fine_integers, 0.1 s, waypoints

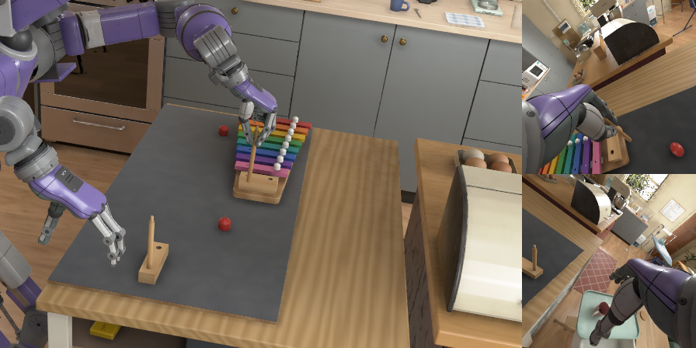R 388 -434 1097, 0 0 -100, 100 0 0, 96, tips 15 -12 123, 21 106 124, 4 106 125, -13 107 122. L 587 95 1070, 0 -1 -100, -98 -21 0, 1, tips 15 -37 124, 24 -54 126, 6 -52 126, -10 -41 61. Base. Camera 723 -1346 1767, -7 88 -48, 98 14 12
38785,-43355,109698,-22211,-22214,-18,9600,1493,-1202,12307,2112,10564,12424,394,10633,12532,-1255,10668,12163,58660,9472,106989,24355,-19761,54,86,1460,-3707,12443,2400,-5371,12613,586,-5214,12572,-970,-4068,6110,0,0,0

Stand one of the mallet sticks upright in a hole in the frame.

38796,-43351,109674,-22217,-22214,-10,9600,1492,-1200,12307,2113,10562,12425,393,10631,12533,-1256,10666,12164,59958,11769,107247,24484,-19706,1,0,1509,-4277,12291,2295,-5021,12469,661,-4991,12511,-972,-4069,6101,12,-30,1
